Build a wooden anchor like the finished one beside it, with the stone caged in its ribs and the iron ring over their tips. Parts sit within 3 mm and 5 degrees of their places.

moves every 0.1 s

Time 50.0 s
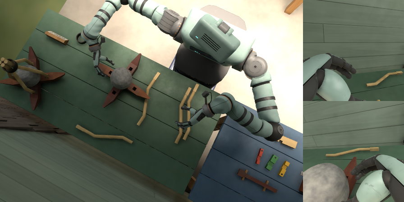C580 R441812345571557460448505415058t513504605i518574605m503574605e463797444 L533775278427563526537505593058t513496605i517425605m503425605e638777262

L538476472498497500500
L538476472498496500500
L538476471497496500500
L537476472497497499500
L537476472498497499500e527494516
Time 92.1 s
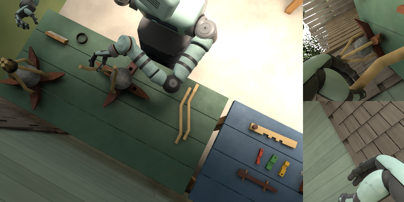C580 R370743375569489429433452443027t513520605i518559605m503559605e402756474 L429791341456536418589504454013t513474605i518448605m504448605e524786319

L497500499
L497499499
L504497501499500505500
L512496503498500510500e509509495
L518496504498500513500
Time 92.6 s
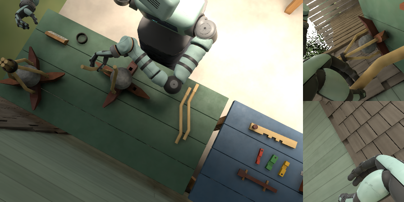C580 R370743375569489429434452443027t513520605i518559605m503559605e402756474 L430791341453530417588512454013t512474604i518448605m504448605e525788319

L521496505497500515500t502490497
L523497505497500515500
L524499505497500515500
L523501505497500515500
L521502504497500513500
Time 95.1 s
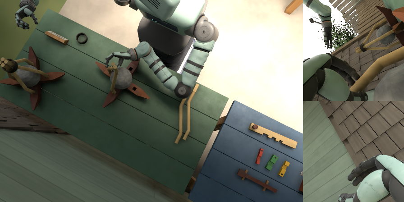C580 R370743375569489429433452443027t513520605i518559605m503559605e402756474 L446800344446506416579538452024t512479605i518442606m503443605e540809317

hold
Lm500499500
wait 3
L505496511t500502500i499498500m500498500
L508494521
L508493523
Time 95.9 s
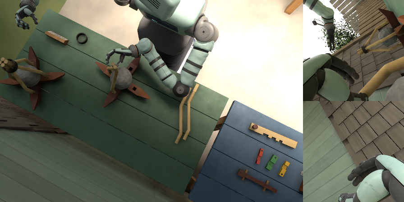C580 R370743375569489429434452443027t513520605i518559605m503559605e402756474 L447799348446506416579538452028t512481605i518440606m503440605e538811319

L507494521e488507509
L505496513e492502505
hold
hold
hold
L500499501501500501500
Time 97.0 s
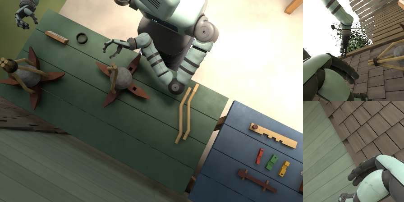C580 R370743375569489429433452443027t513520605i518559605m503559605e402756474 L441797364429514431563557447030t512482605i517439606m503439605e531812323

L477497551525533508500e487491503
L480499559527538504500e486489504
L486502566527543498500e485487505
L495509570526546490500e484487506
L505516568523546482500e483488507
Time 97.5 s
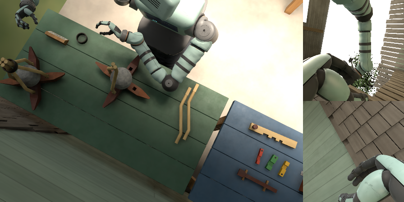C580 R370743375569489429433452443027t513520605i518559605m503559605e402756474 L431799400405531507525585453030t512482605i517439606m503439605e523806326

L513524562519543474500e484488508
L519531553513539467500e484488510
L524535542507534462500e485489510
L526537530502527460500e486491510
L525535519499520460500e488491510
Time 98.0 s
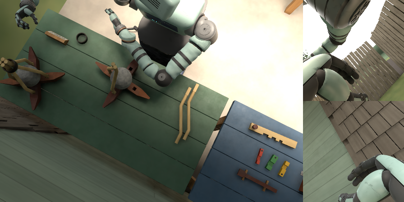C580 R370743375569489429433452443027t513520605i518559605m503559605e402756474 L443818428464566566545574451030t512482605i517439606m503439605e514800331

L522532510495514463500e489493509
L519525504493509469500e491495508
L514519500493505475500e493495506
L510512499494502483500e495496505
L506506499497500491500
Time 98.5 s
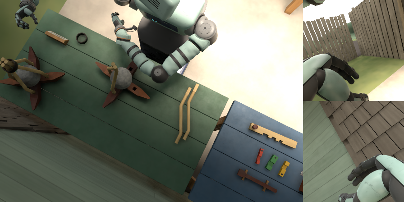C580 R370743375569489429433452443027t513520605i518559605m503559605e402756474 L453832430514578561568537437030t512482605i517439606m503439605e510796334

L503501500499500497500
hold
hold
L508492492499501502500
L515484481498502504500
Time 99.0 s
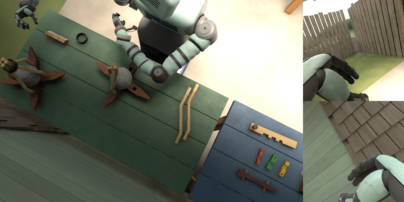C580 R369743375569489429433452443027t513520605i518559605m503559605e402756474 L454832428516579560568535436030t512482605i517439606m503439605e511795333

L520477472497504507500
L524473468496505509500
L525471465495505510500
L526472463495506510500
L527474462495505510500
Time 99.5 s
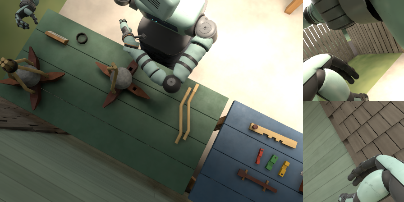C580 R370743375569489429434452443027t513520605i518559605m503559605e402756474 L466818410507585552557540428030t512482605i517439606m503439605e526785318

L529476461495504509500
L530480460495503508500e546497480
L530484459495502508500
L530488458495500507500
L531493458496498506500
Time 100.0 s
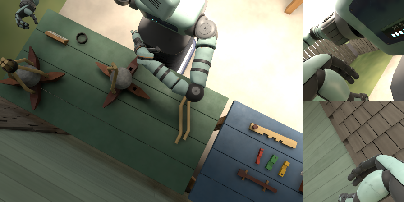C580 R370743375569489429434452443027t513520605i518559605m503559605e402756474 L481809387494590544548541422030t512482605i517439606m503439605e553781307

L531497458496496504500
L532500457496494503500
L532503457497493502500
L531505458497492500500
L531506458497490499500
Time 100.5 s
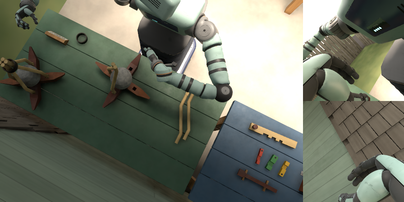C580 R370743375569489429434452443027t513520605i518559605m503559605e402756474 L498810363483592536555539426030t512482605i517439606m503439605e586780308

L531508458497488498500
L531509458497487497500
L532509458497487496500
L532509458497486495500
L531509459497485495500
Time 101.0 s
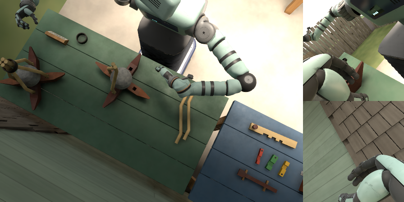C580 R370743375569489429434452443027t513520605i518559605m503559605e402756474 L515815339481594527573532440030t512482605i517439606m503439605e610774320

L531509459497484494500
L531508459496484493500
L531507459496484493500
L531506460496483493500
L530505461495483492500
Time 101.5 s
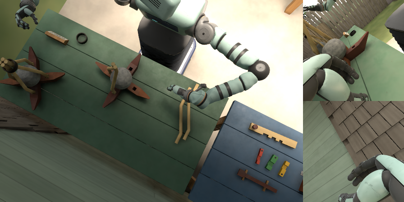C580 R370743375569489429434452443027t513520605i518559605m503559605e402756474 L530820318485597517590521462030t512482605i517439606m503439605e621766331

L529504462495484492500
L529502462494485492500
L529502462494485492500
L527508466494486493500
L523514472494488494500
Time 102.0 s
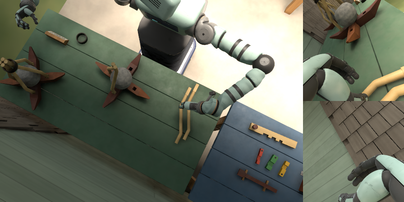C580 R370743375569489429434452443027t513520605i518559605m503559605e402756474 L546823297496600505599505489030t512482605i517439606m503439605e625762336

L513519483
L504521495498498499500
L501513500
L501503501
L501499501500500500500
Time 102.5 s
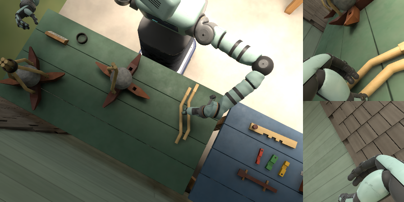C580 R370743375569489429434452443027t513520605i518559605m503559605e402756474 L551832290500600500600500497030t512482605i517439606m503439605e624764335

hold
L500500501
L500507501
L500513501
L501515500
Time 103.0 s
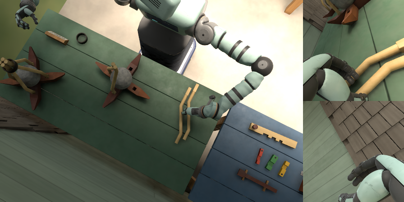C580 R370743375569489429434452443027t513520605i518559605m503559605e402756474 L551835290500600500600500497030t512482605i517439606m503439605e624766334

L501513500t500496500i500504500m500503500
L501508501t500494500i500506500m500505500
L501503501t500494500i500506500m500505500
Lt500494500i500506500m500505500
Lt500495500i500506500m500505500
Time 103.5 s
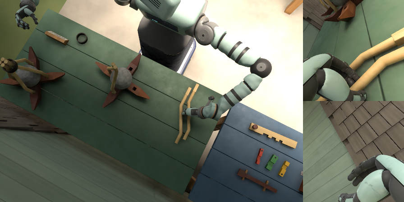C580 R370743375569489429434452443027t513520605i518559605m503559605e402756474 L551840290500600500600500497018t512476605i517445606m503445605e624768333

Lt500495500i500507500m500505500
Lt500500499i500502500m500506500
Lt500496499i500504499m500501500
Lt501491497i500506497m500501498
Lt501486496i500508497m500501498
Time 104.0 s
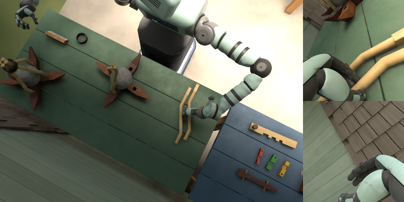C580 R370743375569489429434452443027t513520605i518559605m503559605e402756474 L551840290500600500600500497014t512475605i518449606m503448605e624768333

Lt501486496m500503498
hold
hold
L500499501
L499498501
hold
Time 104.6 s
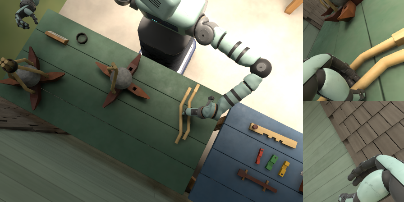C580 R370743375569489429434452443027t513520605i518559605m503559605e402756474 L551840290500600500600500497013t512474605i518449606m503448605e624768333

hold
L501499501
hold
L501494501
L501486501
L500479501
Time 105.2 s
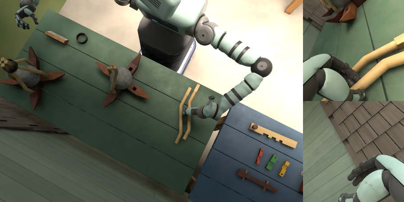C580 R370743375569489429434452443027t513520605i518559605m503559605e402756474 L551836290500600500600500497013t512474605i518449606m503448605e624767333

L500474501
L501475501
L501479501
L501485500
hold
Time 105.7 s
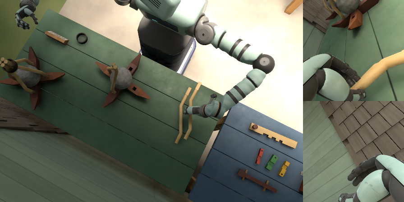C580 R370743375569489429434452443027t513520605i518559605m503559605e402756474 L551826290500600500600500497013t512474605i518449606m503448605e625763336

hold
hold
hold
B501499500
Lt503488496i499509497 B506493500
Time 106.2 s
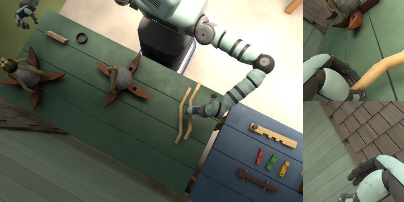C580 R370742375569489429434452443027t513520605i518559605m503559605e402756473 L550826290500600500600500497013t512474605i518449606m503448605e625763336

B515481500
B524471499
B528467499
B525470500
B517479500
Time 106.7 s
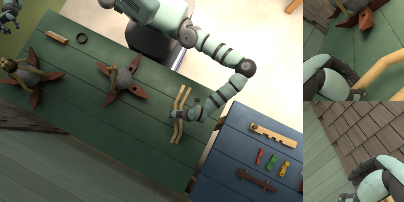C580 R347744370569488429433453443027t513520605i518559605m503559605e384756469 L529826285501600500600499497013t513474604i517449606m503448605e606763331

B507491500
Lt501488497
hold
hold
hold
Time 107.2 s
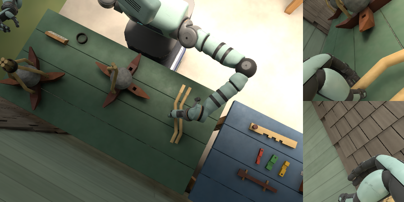C580 R350742371569489429434451443027t513520605i518559605m503559605e381756469 L530826286500600500600500497013t513474605i517449606m503448605e604763331

hold
hold
hold
hold
hold
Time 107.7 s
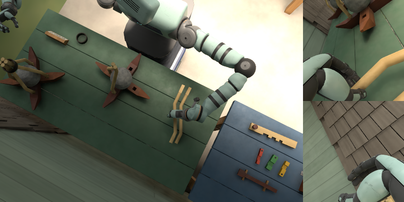C580 R349742371569489429433452443027t513520605i518559605m503559605e381756469 L529826286500600500600500497013t513474605i517449606m503448605e604763331

L498494505499503502500t500488496m500502499
L495488510497507505500
L493484514496510508500
L492481516496513510500
L492480516495514511500
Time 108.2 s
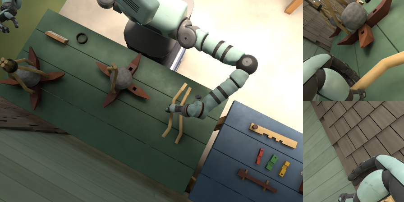C580 R349743371569489429433452443027t513520605i518559605m503559605e381756469 L525819292486599495597512479013t512474604i517449606m503448605e605760334

L492480516495514511500
L491481516495514510500
L491481517495514510500
L491482517496514511500
L491483516496514511500
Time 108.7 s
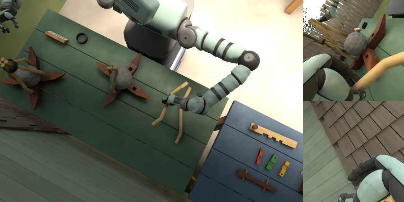C580 R349743371569489429433452443027t513520605i518559605m503559605e381756469 L519809301465593492584528453013t512474604i517449606m503447605e606757338

L491483516495514510500
L491484516495514510500
L490485517495514511500
L489485517495514511500
L489486518496514510500
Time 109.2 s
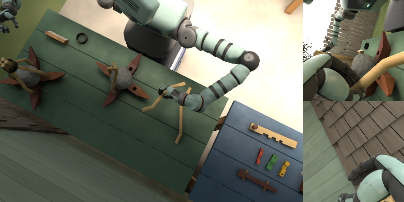C580 R349743371569489429433452443027t513520605i518559605m503559605e381756469 L512800310445583495561536430013t512474604i517449606m503447605e606757337

L488487518496514510500
L487488519495514511500
L486489519495514511500
L485490520496514511500
L484490521496514511500
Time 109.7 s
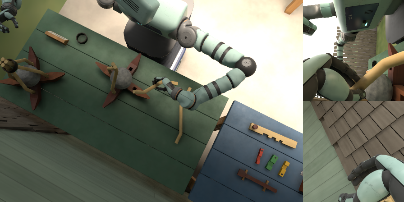C580 R349743371569489429433452443027t513520605i518559605m503559605e381756469 L503794320429570506532539414013t512474604i517449606m503447605e603760332

L483490522495513511500
L482491523496513510500
L480491525496514510500
L478492526495514511500e480516477
L476492527495514511500e478516476
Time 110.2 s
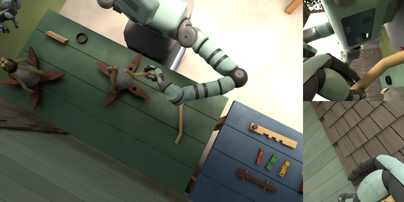C580 R349743371569489429433452443027t513520605i518559605m503559605e381756469 L491790334420556520500534406013t512474604i517449606m503447605e596768322

L475491529496514511500e473516475
L473490530496513512500
L472489532496513512500
L470489533496513511500
L469487533496513511500
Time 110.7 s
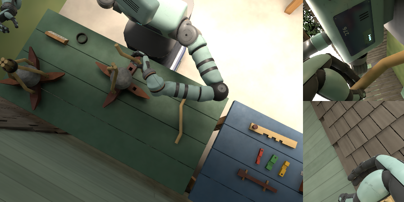C580 R349743371569489429433452443027t513520605i518559605m503559605e381756469 L475784352417541538469523408013t512474604i517449606m503447605e577776308

L471486532496513511500
L474487529496511511500
L480494521497507508500
L487502512498504505500
L495503505
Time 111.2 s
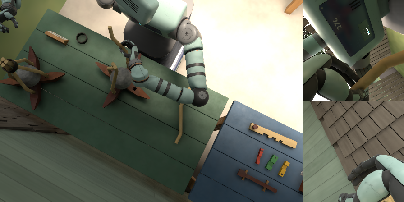C580 R348743371569489429433452443027t513520605i518559605m503559605e381756469 L463781364419531549452512413013t512474604i517449606m503447605e555780302

hold
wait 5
L502499500
hold
hold
hold
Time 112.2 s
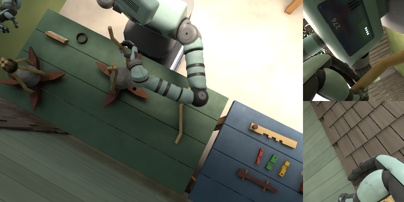C580 R348743371569489429433452443027t513520605i518559605m503559605e381756469 L463782364418531549453512413013t512474604i517449606m503447605e554781302

L501504500
L501510499500500499500
L502512499500500498500t502488497
L502512499500500498500
L501511500
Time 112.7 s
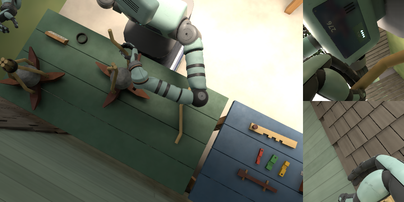C580 R348743371569489429433452443027t513520605i518559605m503559605e381756469 L463787363419533549453514413013t512474605i517449606m503447605e555783302

L500508501
L500505502
L501502503
L500500505
L500499505
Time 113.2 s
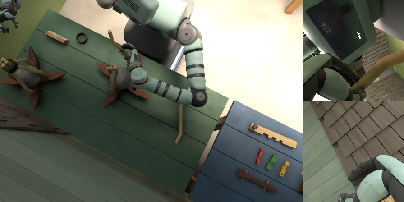C580 R348743371569489429433452443027t513520605i518559605m503559605e381756469 L462790364419533549453514413013t512474605i517449606m503447605e554785302

L502498499505500501500
L504497491510500502500
L506496484513500503500
L507497480514500503500
L506498478515500503500
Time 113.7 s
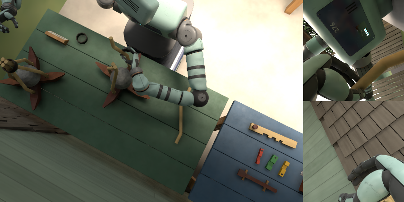C580 R349743371569489429433452443027t513520605i518559605m503559605e381756469 L464789358418521554452528417013t512474605i517449606m503447605e558794304

L506499478515500504500
L506502479515500503500
L505503481513500503500
L504503486509500502500e501510503
L503502492504500501500
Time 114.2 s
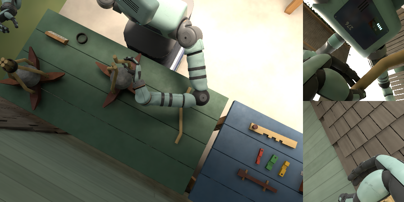C580 R348743371569489429433452443027t513520605i518559605m503559605e381756469 L466790347418503557450545426013t512474605i517449606m503447605e561804307

hold
L501499500
L501499501500500500500
hold
L502500500
L502504500
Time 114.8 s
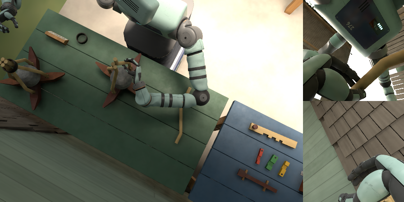C580 R348743371569489429433452443027t513520605i518559605m503559605e381756469 L466791347418502557450546426013t512474605i517449606m503447605e562804307

L502509500501500501500
L501512499
L501513500501500500500
L501511501
L502507500t502491498i500507498m500502500
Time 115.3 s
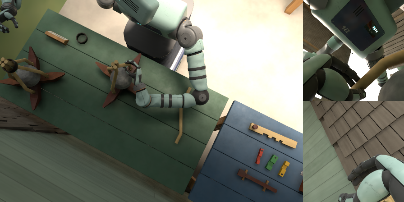C580 R348743371569489429433452443027t513520605i518559605m503559605e381756469 L466797346418501557450547427013t512474605i517449606m503447605e562808308

Lt501497499i500502499m500501500
Lt500501500i500499500m500499500
L501499501t500501500i500499500
Lt500502500i500498500m500498500
Lt500502500i500498500m500497500
Lt500506500i500494500m500494500
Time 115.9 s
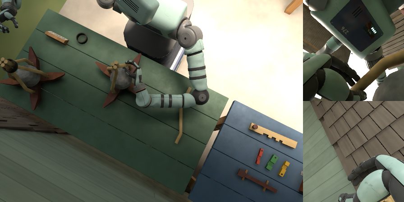C580 R348743371569489429433452443027t513520605i518559605m503559605e381756469 L466799346418501557450547427019t512477605i517446606m503445605e562808308

Lt501504500m500496500
hold
hold
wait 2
L513497497t500502500i500498500m500498500
L524495493499500500500
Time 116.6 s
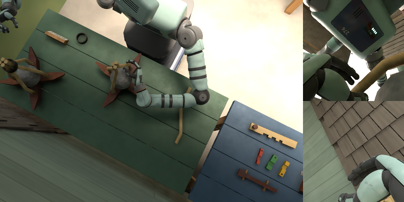C580 R348743371569489429433452443027t513520605i518559605m503559605e381756469 L467799346418501557450547427027t513480605i517441606m503441605e564808309

L526496493495501500500
L522498495491503500500
L515500496487504500500
L509502497484505499500
L508503496482506499500
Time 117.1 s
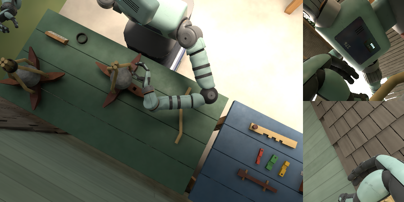C580 R349743371569489429433452443027t513520605i518559605m503559605e381756469 L478799342420511559447535422030t513482605i517439606m503439605e571800308

L509503495482507499500
L510502493483507498500
L510502491483507497500
L511503490483507497500
L512503488483508496500
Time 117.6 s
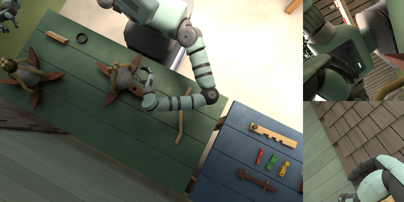C580 R349743371569489429433452443027t513520605i518559605m503559605e381756469 L484802338430536561437508423030t513482605i517439606m503439605e569790306

L513504487483509496500
L514504486484509496500
L515505484485509495500
L516506482485510494500
L517507481485510494500
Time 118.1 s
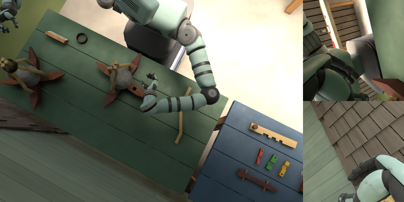C580 R349743371569489429433452443027t513520605i518559605m503559605e381756469 L492806328445560558424493435030t513482605i517439606m503439605e567780304

L517508480485510494500
L518509479485511493500
L519509478485511493500
L521511476486511493500
L522512475486511493500
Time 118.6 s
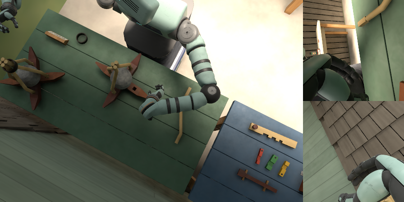C580 R348743371569489429433452443027t513520605i518559605m503559605e381756469 L502813315465580548412488455030t513482605i517439606m503439605e566770305

L523512475486511493500
L524513475486511492500
L526514474486512492500
L527513474486512493500
L529512475485512494500
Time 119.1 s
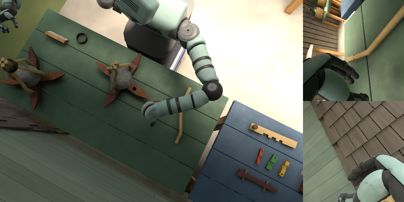C580 R348743371569489429433452443027t513520605i518559605m503559605e381756469 L515820302484593533404492475030t513482605i517439606m503439605e567762306

L532510477485512495500
L535506479485512495500
L535503480485511495500
L534504483487509496500
L530507486489508497500
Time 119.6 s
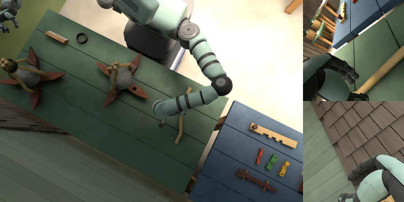C580 R349743371569489429433452443027t513520605i518559605m503559605e381756469 L535825287498600506400498499030t513482605i517439606m503439605e577758311

L518514493493505498500
L507520498
L502514500
hold
hold
